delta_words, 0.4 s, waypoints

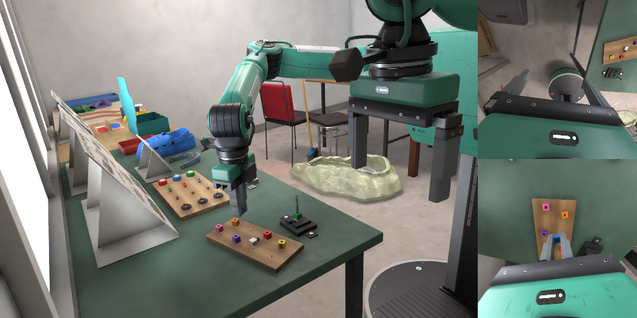R -40 368 666, -1 100 -1, 51 1 86, 13. L 173 179 377, 0 100 0, -41 0 91, 110. Camera 443, -4 35 94, 99 11 0

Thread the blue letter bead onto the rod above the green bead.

R right 75 up 42 away 11 ccw 42 tipright 1 close 13 L right 0 tipaway 0
